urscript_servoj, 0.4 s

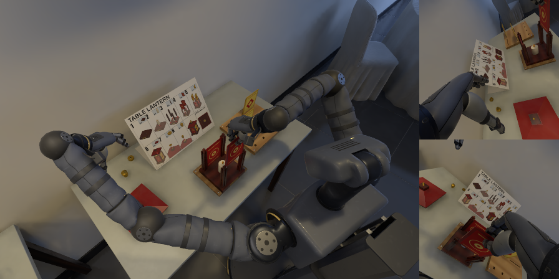R joints 126 10 -79 107 89 -89 84, 389 91 1125, 4 3 -100, 96 29 5, 0, tips 15 38 124, 21 54 125, 4 53 125, -13 52 121, -28 52 109. L joints 106 54 -52 42 94 -113 -54, 540 490 1146, 0 0 -100, -57 82 0, 96, tips 15 12 123, 21 -106 124, 4 -106 125, -13 -107 122, -28 -104 102. Torso joints 583. Base. Camera 8 435 1795, 52 -32 -79, -53 -85 0
servoj([2.1963, 0.1792, -1.3793, 1.8716, 1.5608, -1.5612, 1.4671]) # right
rq_move(255) # right
set_thumb([0.015, 0.038, 0.124]) # right
set_index([0.021, 0.054, 0.125]) # right
set_middle([0.004, 0.053, 0.125]) # right
set_ring([-0.013, 0.052, 0.121]) # right
set_little([-0.028, 0.052, 0.109]) # right
servoj([1.8515, 0.9354, -0.9161, 0.7402, 1.6379, -1.9740, -0.9510]) # left
rq_move(0) # left
set_thumb([0.015, 0.012, 0.123]) # left
set_index([0.021, -0.106, 0.124]) # left
set_middle([0.004, -0.106, 0.125]) # left
set_ring([-0.013, -0.107, 0.122]) # left
set_little([-0.028, -0.104, 0.102]) # left
set_torso([0.583])
set_base([0.000, 0.000, 0.0000])

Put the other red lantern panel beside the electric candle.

servoj([2.1827, 0.1799, -1.3905, 1.8947, 1.5416, -1.5523, 1.4823]) # right
set_thumb([0.014, 0.047, 0.121]) # right
set_index([0.021, 0.047, 0.123]) # right
set_middle([0.004, 0.052, 0.124]) # right
set_ring([-0.012, 0.051, 0.120]) # right
servoj([1.8517, 0.9347, -0.9164, 0.7390, 1.6374, -1.9738, -0.9516]) # left
set_base([0.000, 0.000, -0.0005])
